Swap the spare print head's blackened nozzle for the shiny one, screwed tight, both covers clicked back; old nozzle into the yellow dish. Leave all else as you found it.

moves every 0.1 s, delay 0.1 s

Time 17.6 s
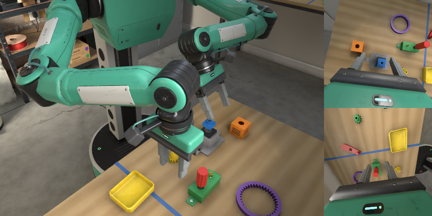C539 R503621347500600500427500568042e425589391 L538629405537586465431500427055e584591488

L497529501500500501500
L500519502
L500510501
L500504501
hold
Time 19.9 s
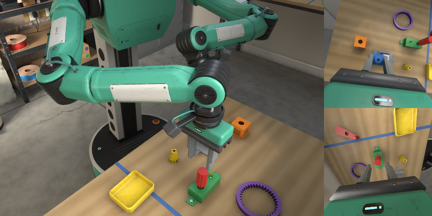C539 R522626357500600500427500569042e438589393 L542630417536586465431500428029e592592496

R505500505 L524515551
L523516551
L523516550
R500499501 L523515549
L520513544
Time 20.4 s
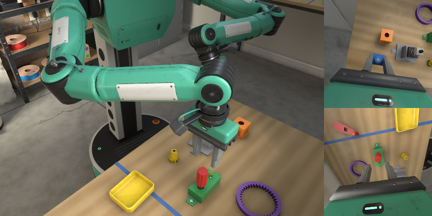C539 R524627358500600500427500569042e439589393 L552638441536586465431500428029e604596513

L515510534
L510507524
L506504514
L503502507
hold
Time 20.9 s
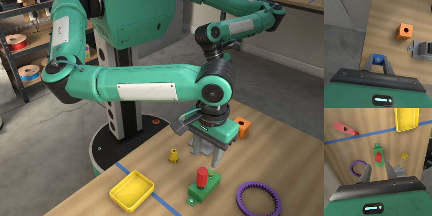C539 R524627358500600500427500569042e439589393 L559642455536586465431500427029e612598530

hold
L499499501
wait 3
R499499501
L499500500
hold
R499499501 L499499501
hold
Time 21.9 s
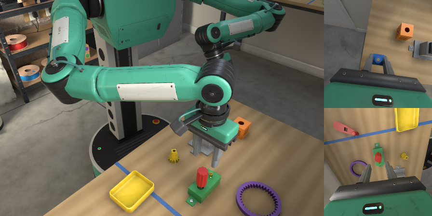C539 R524627358500600500427500569042e439589393 L559642455536586465431500427029e612598530

R499500501
R498510501500501500500
R498522500
R498534500
R498540500
R498535500
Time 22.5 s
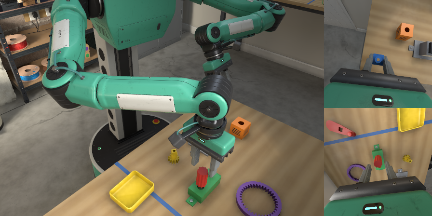C539 R523640358500600500428500569042e437595394 L559642455536586465431500427029e612598530

R499525500
R500514501
R500507501
hold
R499500501
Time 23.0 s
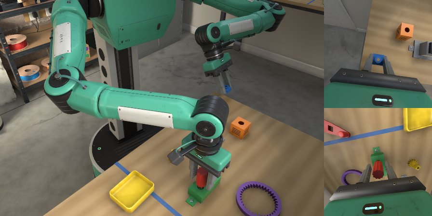C539 R523648358500600500428500569042e437598395 L559642455536586465431500427029e612598530

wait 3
R500498502
R500498502500500500460
R500499502500500500460
R500499501500500500473
hold
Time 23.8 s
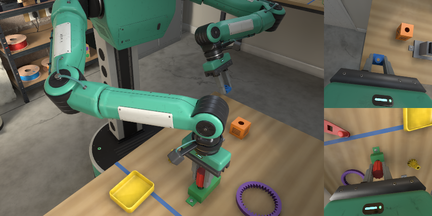C539 R523648358500600500428500569025e437598395 L559642455536586465431500427029e612598530

R499497501
R499486502
R499472502
R500457502 L499499501
R500448504
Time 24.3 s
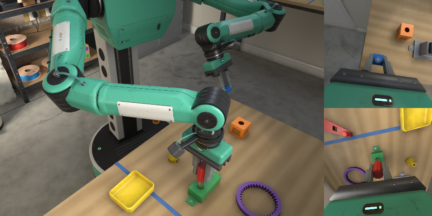C539 R523640359500600500428500569025e437596394 L559642455536586465431500427029e612598530

R502447514
R505453526e502476497
R509468540e500476497
R511484550e501483498
R512495556e503488499
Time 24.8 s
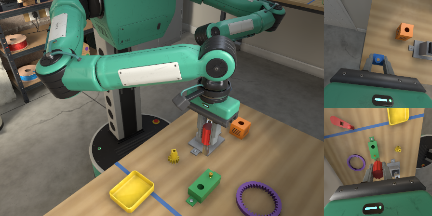C539 R527618374500600500428500569025e437583392 L559642455536586465431500427029e612598530

R513498556e506490500 Le501496499
R513500555e512496502
R512500552e515502503
R509501543e515504503
R506500531500499500500
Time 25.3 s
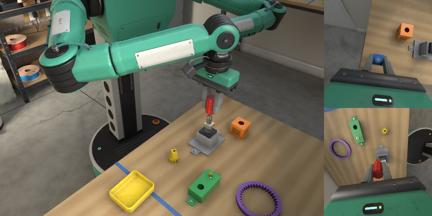C539 R532618400500600500428500569025e441581393 L559642455536586465431500427029e612597530

R504498519
R502499511
R500499505
hold
hold
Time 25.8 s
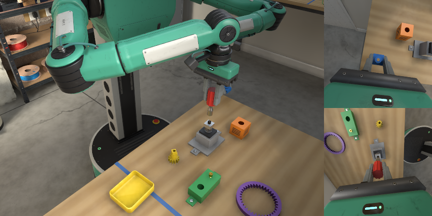C539 R534618406500600500427500569025e443581393 L559642455536586465431500427029e612597530

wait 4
R501508502
R502517502
R501519502
R500515501
R499510501
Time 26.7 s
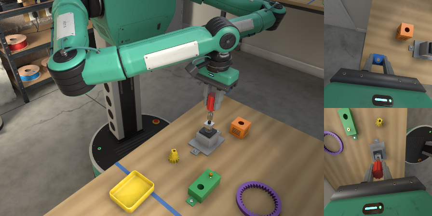C539 R534624406500600500427500569025e443585393 L559642455536586465431500427029e612597530

R499505501
hold
hold
hold
R499499501500494500500
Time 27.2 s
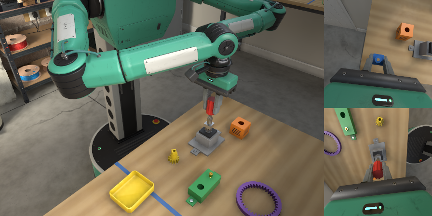C539 R534627406500600500427500569025e443585394 L559642455536586465431500427029e612597530

R499499501500488500500
R499499501500480500500
R499499501500473501500
R499499501500464501500
R499499501500456500500
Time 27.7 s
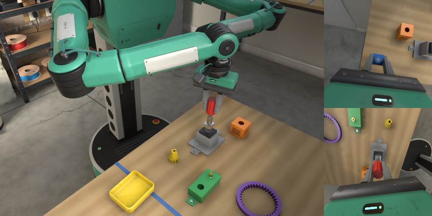C539 R534627406500600500406500534025e443584393 L559642455536586465431500427029e612597530

R499499501500450500500
R499499501499446500500
R499499501499444500500
R499499501500444500500
R499499500500444501500
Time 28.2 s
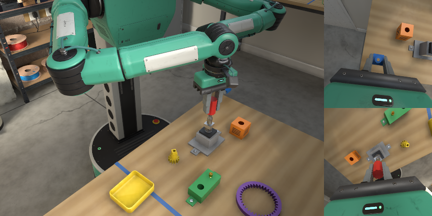C539 R534627406500600500419500442025e442582393 L559642455536586465431500427029e612597530

R499499501500444501500
R499499501499445500500
R499499501500445500500
R499499500500444500500
R499499500500443500500
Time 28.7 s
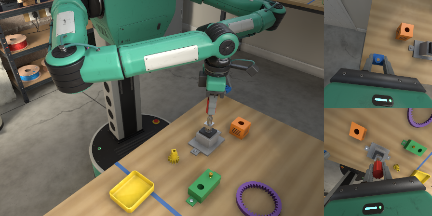C539 R534627406500600500495500400025e442581393 L559642455536586465431500427029e612597530

R499499501499444500500
R499499501499444500500
R499499500499444500500
R499499500500444501500
R499499500500444501500
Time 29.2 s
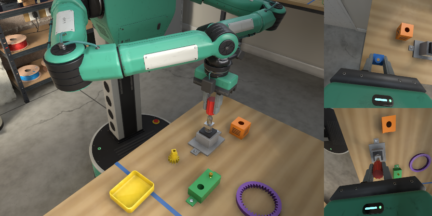C539 R534627406500600500588500452025e442579393 L559642455536586465431500427029e612597530

R499499500499444500500
R499499500499444500500
R499499500499444500500
R499499500499444500500
R499498500499444500500
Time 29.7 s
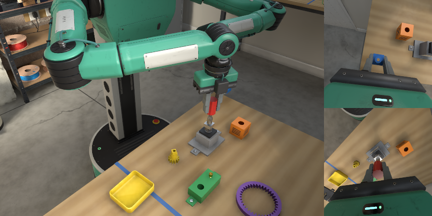C539 R534627406500600500587500549025e442578393 L559642455536586465431500427029e612597530

R499498500499444500500
R499499501499446500500
R499499501499458500500
R499499501499471500500
R499499500500485501500
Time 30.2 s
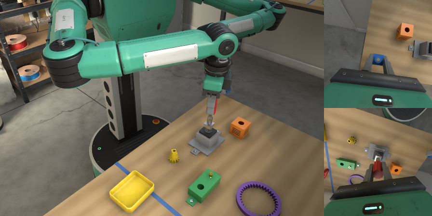C539 R534627406500600500523500597025e442577393 L559642455536586465431500427029e612597530

hold
hold
R499499501499500500500
hold
hold
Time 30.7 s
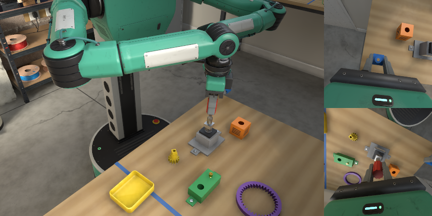C539 R534627406500600500518500598025e442577393 L559642455536586465431500427029e612597530

R499499500500502500500
R499498500500504500500
R499494500
R499489500
R498480499500503500500
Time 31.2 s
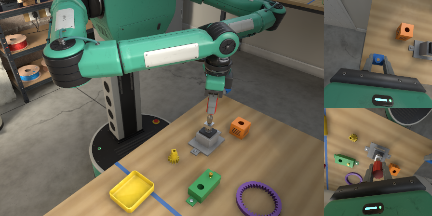C539 R534625406500600500522500598025e442576393 L559642455536586465431500427029e612597530

R498475496500509500500
R495480485500526499500
R492491473500544500500
R490499466500553500500e490498497
R490502465500554499500e491499498
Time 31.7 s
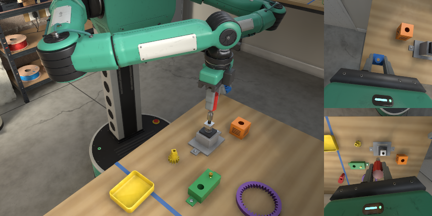C539 R532618398499600500563500578025e440573392 L559642455536586465431500427029e612597530

R490503467500554499500
R490503467500555500500
R491503467500554500500
R491503467500555500500
R490504467500555499500
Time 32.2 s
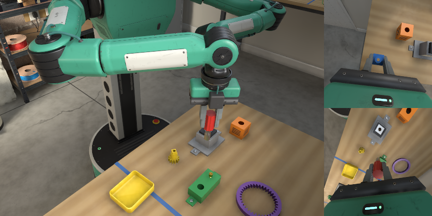C539 R528620378499600501598501480025e436573391 L559642455536586465431500427029e612597530

R490504467500554499500
R490508466500555500500
R491514468500553500500
R493526474499543500500
R494535481499531500500
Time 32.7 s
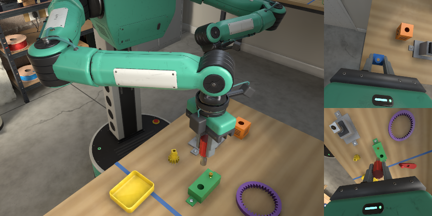C539 R523628361500600501543501410025e435577391 L559642455536586465431500427029e612597530

R497534490499517500500
R499526497
R500514501
R499506502
R499502502
